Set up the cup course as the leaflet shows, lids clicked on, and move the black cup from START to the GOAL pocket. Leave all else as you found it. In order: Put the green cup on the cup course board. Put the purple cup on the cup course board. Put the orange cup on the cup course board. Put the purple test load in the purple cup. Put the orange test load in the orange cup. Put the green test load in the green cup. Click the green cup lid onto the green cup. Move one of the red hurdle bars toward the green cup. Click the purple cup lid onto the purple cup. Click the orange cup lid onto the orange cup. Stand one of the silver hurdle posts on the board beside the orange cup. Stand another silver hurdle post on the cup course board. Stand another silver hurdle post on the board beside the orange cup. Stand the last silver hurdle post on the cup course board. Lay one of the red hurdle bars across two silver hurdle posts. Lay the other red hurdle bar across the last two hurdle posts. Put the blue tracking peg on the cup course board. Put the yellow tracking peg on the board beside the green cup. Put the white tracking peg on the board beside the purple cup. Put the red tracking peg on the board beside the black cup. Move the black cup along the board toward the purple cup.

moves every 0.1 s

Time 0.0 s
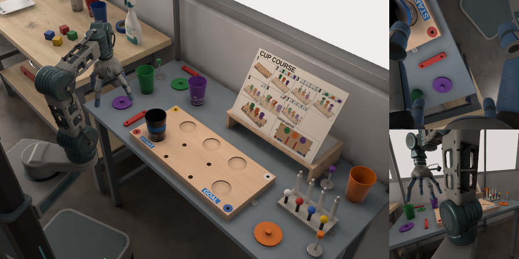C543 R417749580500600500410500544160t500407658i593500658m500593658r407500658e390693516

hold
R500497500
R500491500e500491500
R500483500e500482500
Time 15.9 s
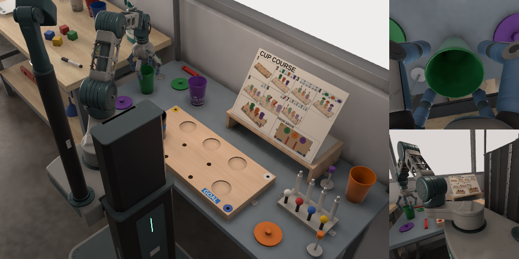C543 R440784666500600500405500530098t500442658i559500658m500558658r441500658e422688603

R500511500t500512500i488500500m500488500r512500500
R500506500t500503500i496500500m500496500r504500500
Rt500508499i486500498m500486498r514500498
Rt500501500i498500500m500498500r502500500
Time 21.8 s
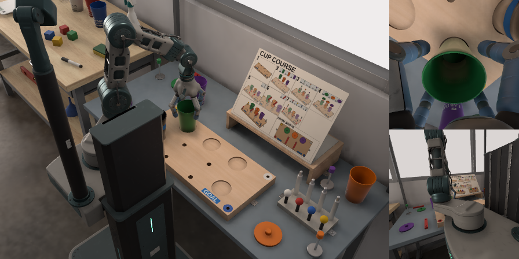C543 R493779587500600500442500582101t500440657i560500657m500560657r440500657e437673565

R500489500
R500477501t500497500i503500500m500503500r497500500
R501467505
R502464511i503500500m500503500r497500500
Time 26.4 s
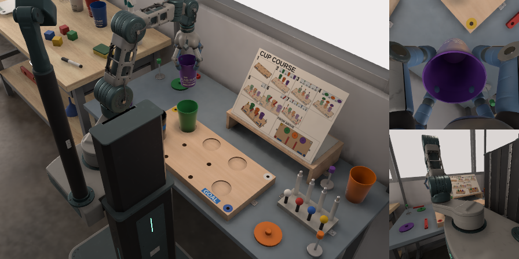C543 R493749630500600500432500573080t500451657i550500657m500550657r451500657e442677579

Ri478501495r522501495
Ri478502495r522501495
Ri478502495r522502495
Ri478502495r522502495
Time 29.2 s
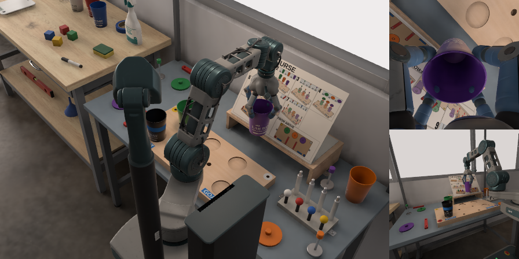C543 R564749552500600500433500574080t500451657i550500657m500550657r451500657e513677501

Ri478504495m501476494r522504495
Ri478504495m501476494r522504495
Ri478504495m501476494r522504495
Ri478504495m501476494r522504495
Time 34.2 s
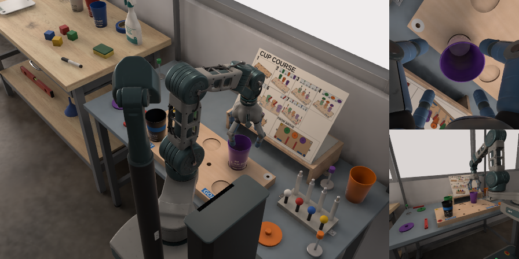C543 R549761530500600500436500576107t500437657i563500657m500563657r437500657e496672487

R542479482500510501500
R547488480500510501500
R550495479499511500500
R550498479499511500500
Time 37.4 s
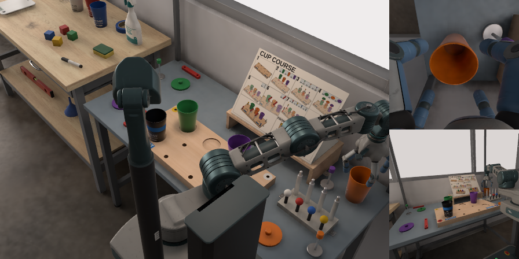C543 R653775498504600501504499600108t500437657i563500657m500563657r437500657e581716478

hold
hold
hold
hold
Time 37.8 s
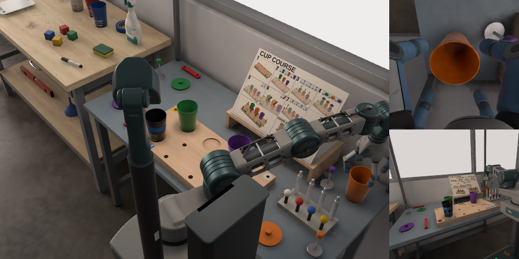C543 R654775498505600502504498600108t500437657i563500657m500563657r437500657e582717478

R499508500t500503500i497500500m500497500r503500500
R498517500t500508500i489500500m500489500r511500500
R498520500t500503500i496500500m500496500r504500500
R500518500500500499500t500508500i488500499m500489499r511500499
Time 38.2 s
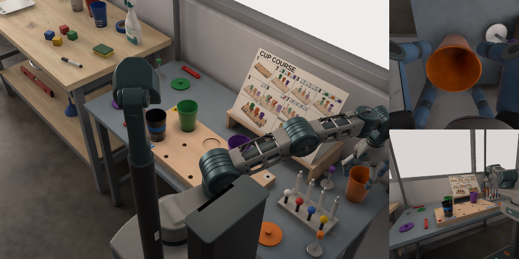C543 R654781498505600502504498600096t500442657i556500657m500557658r443500657e581716478

R500515500t500509500i495500500m500495500r505500500
R500511500t500511500i495500500m500495500r505500500
R500506500t500505500i500500501m500495500r500500501
Rt500502500i494500500m500493500r506500500
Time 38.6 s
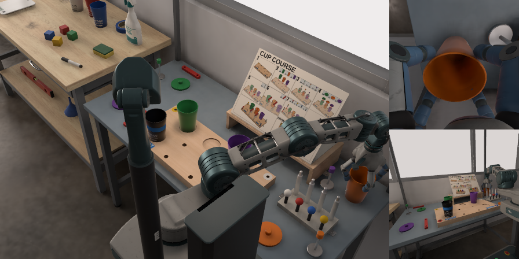C543 R654786498505600502504498600084t500450657i552500657m500553657r447500657e580716479

Rt500506499i485500498m500484498r515500498
Rt500512498i477500495m500476495r523500495
Rt500513497m500476494r523500495
R500494500t500513497m500476494
R500483500
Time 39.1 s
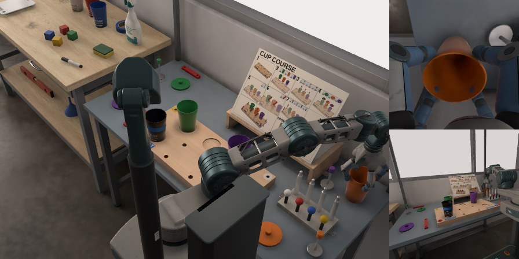C543 R654785498505600502504498600081t500451657i550500657m500551657r449500658e580716479

R499467500
R496454500
R491447502
R485446503e494474490
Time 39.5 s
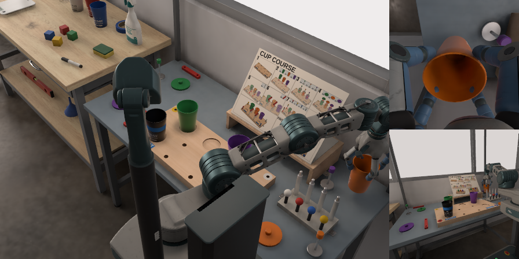C543 R652768498506600502504498600081t500451657i550500657m500551657r449500658e579712478

R476450505e485462490
R468455505e472456497
R458462509e460455508
R452469512e453459512
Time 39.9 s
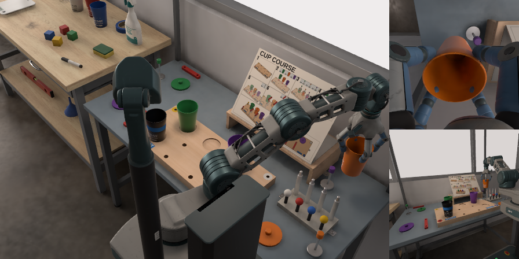C543 R640748501506600502504498600081t500451657i550500657m500551657r449500658e568695478

R450475512i478501495r522501495
R449481513i478501495r522501495
R446486515i478501495r522501495
R445491517i478501495r522501495
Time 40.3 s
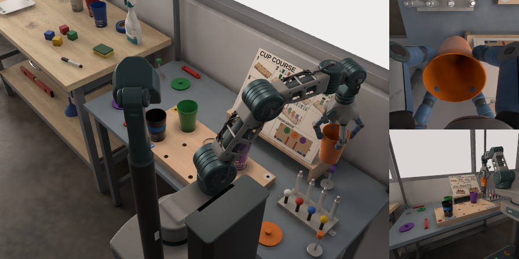C543 R618740507506600502504498600081t500451657i550500657m500551657r449500657e547681481

R446494517i478501495r522501495
R446496518i478502495r522502495
R446497520i478502495r522502495
R447497521i478502495r522502495
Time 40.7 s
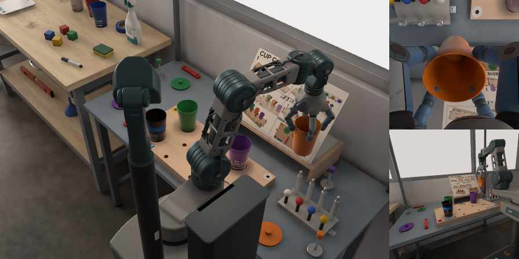C543 R596738515506600502504498600081t500451657i550500657m500551657r449500657e527674482

R448497522i478502495r522502495
R448497523i478502495r522502495
R448497524i478502495r522502495
R449497525i478502495r522502495
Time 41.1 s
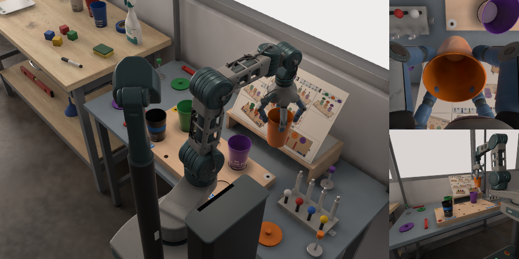C543 R574737525506600502504498600081t500451657i550500657m500551657r449500657e511673482

R450497525i478502495r522502495
R450497526i478502495r522502495
R450499527i478502495r522502495
R451502529i478502495r522502495
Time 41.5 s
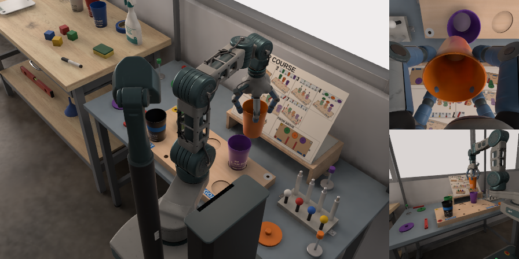C543 R552736537506600502504498600081t500451657i550500657m500551657r449500657e500672483

R452506529i478503495r522503495
R454511529i478503495r522503495
R456518529i478503495r522503495
R459525528i478503495r522503495
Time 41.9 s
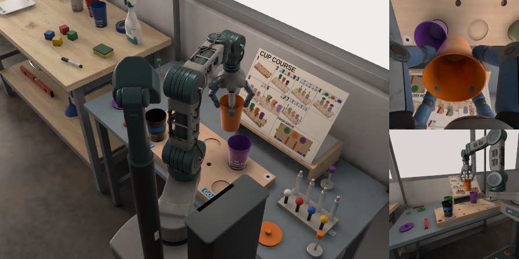C543 R533741549506600501504498600081t500451657i550500657m500551657r449500658e493672486

R465533525i478503495r522503495
R472541521i478503495r522503495
R479548515i478503495r522503495
R487551509t500512498i478503495r522503495
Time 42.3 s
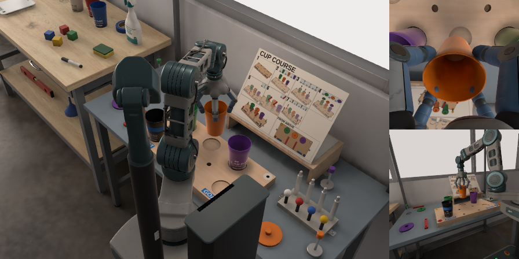C543 R520758559506600501504499600081t500451657i550500657m500551657r449500657e491673494

R494546505i478503495r522503495
R498535502i478503495r521503495
R500521500i478503495r521503495
R501508499i478504495r522504495
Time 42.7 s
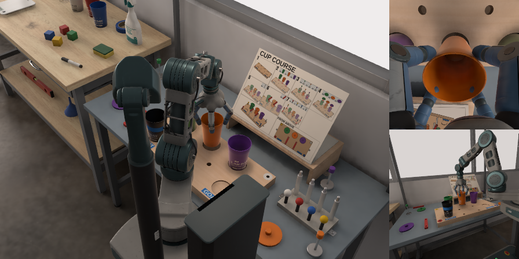C543 R518773560506600501504499600081t500451657i550500657m500551657r449500657e492674500

Ri478504495r521504495
Ri478504495r521504495
Ri478504495r521504495
R500501500i478504495r521504495
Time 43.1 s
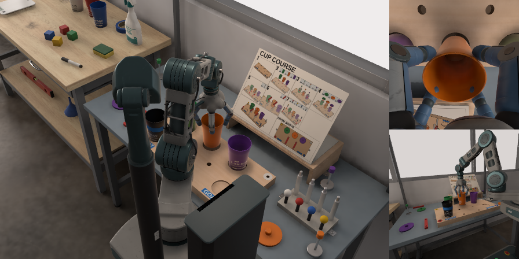C543 R518773560505600502504498600081t500451657i550500657m500551657r449500657e492674499

R500505500i478504495r521504495
R500509499i478504495m500476494r521504495
R500511499i478504495r521504495
R500510500i478504495r521504495
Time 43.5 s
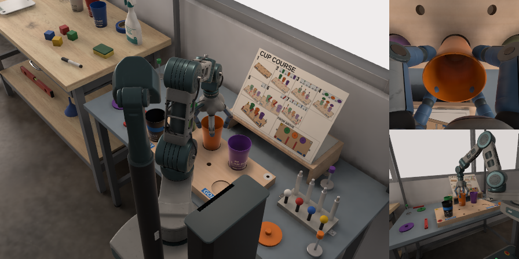C543 R518777560505600502504498600081t500451657i550500657m500551657r449500657e492675501

R500506500i478504495r521504495
Ri478504495r521504495
Ri478504495r521504495
Ri478504495r521504495
Ri478504495r521504495
Rt500506499i489502498m500488498r511502498
Rt500500499i499500500m500499500r499500500
Rt500498500i502500500m500502500r498500500
Rt500496500i504500500m500504500r496500500
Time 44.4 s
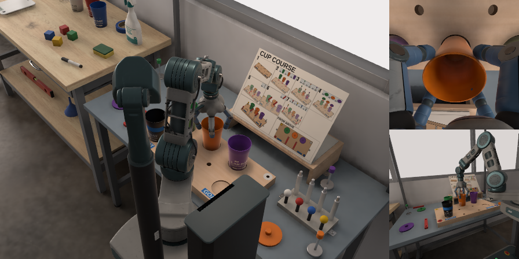C543 R518778560505600502504498600085t500449657i552500658m500553658r447500658e493675502

Rt500490501i510500500m500509500r491500500
Ri510500500m500509500r491500500
Ri507500500m500505500r494500500
Rt500498500i502500500r498500500
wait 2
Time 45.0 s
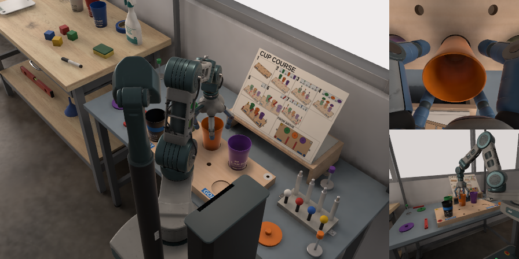C543 R518778560505600502504498600102t500439658i561500658m500561658r439500658e493675502

R500488500
R501474499t500506500i494500500m500494500r506500500
R507460494t500512500i488500500m500488500r512500500
R514454489t500512500i488500500m500488500r512500500
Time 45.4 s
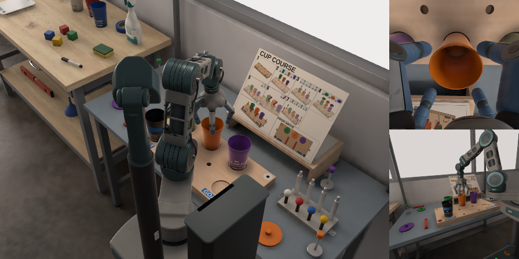C543 R520768559506600502504498600093t500445658i556500658m500556658r444500658e491674497

R524456482500501501500t500512500i488500500m500488500r512500500
R533464476499502501500t500512500i488500500m500488500r512500500
R540473471499502501500t500512500i488500500m500488500r512500500
R544481470499502501500t500512500i487500500m500487500r513500500
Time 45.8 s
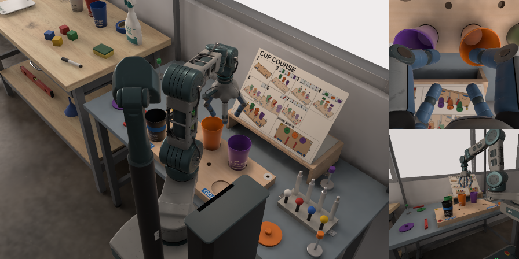C543 R532753549505600502506498600063t500460658i542500658m500542658r458500658e493672487

R547486469t500501500i495500500m500495500r505500500
R549489470499502501500t500505499i492500498m500492498r507500498
R550490472t500504500i495500500m500495500r505500500
R550490473499502500500t500506499i492500498m500492498r508500498
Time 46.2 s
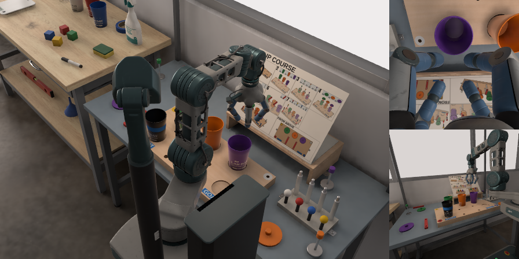C543 R552747537503600502508498600047t500467657i533500657m500533657r467500657e501672484

R550490475499502500500t500509497i486500495m500486495r514500495
R550490476500502501500t500502500i498500500m500498500r502500500
R552491478500502501500t500505498i494500498m500494498r506500498
R553491479500502500500t500496502i507500503m500507503r494500503
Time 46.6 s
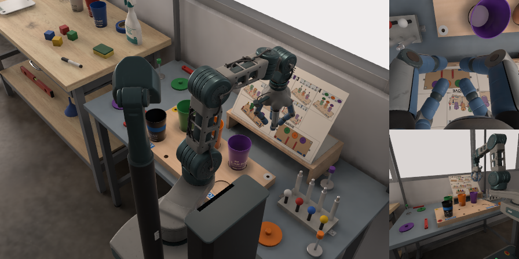C543 R574743526502600501511499599034t500472656i525500655m500525655r474500655e514673484

R553490481500502500500
R553490482t500496502
R554490483500502500500
R554491485499502500500
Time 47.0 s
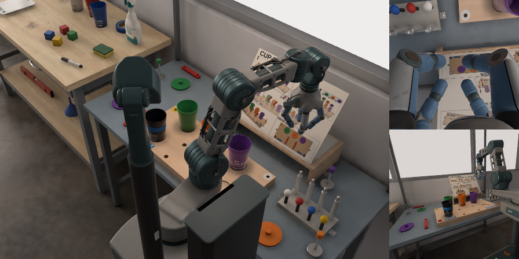C543 R597738518501600501514499599042t500469658i530500657m500530657r470500657e531676485

R555493487500502500500
R554497489500502500500e555522497
R552506490
R547516491500501500500
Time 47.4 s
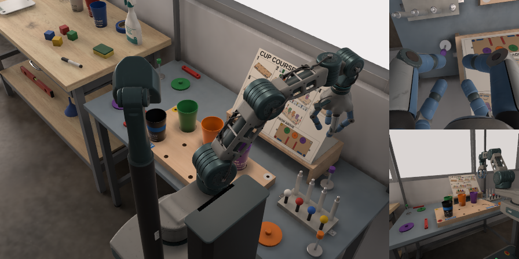C543 R619737512500600500516500599042t500469658i531500657m500531657r470500657e554686484

R534529497500501500500
R523540499
R512548499
R504554500
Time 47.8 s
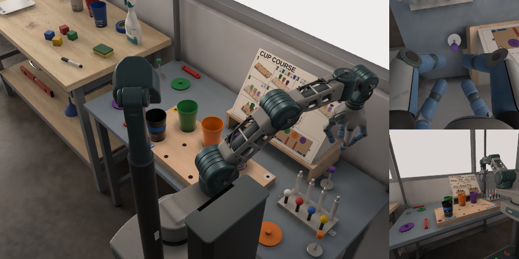C543 R630753510499600500517500599042t500469658i531500657m500531657r470500657e564694484

R500556502
R499554502
R499543501
R498529501
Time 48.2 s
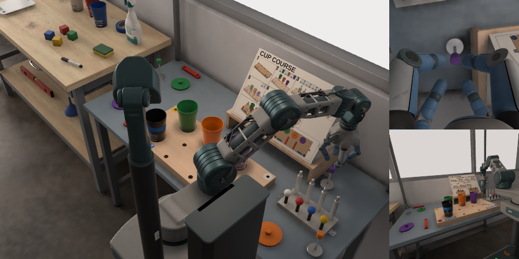C543 R631775510499600500517500599042t500469658i531500657m500531657r470500657e564696486

R498514501
hold
hold
R500500500
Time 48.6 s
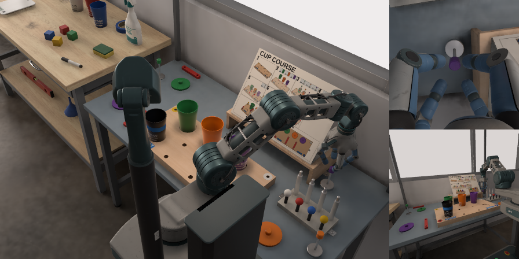C543 R630778511500600500517500599042t500469658i531500657m500531657r470500657e564696486

hold
R500504500t500505500i495500500m500496500r504500500
R499510501
R499514501m500495500r504500500
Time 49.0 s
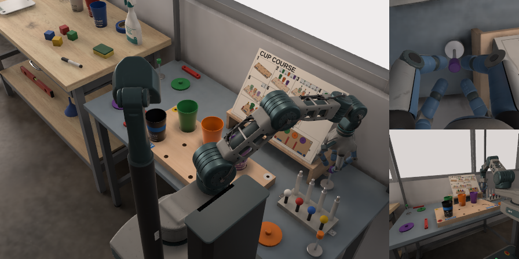C543 R630781511500600500517500599035t500473658i527500657m500528657r473500657e565697487

R499515500t500504498i495500498m500495498r505500498
R500513500t500505500i496500500m500496500r504500500
R500510500t500506500i494500500m500494500r506500500
R500507500t500504499i494500498m500494498r506500498
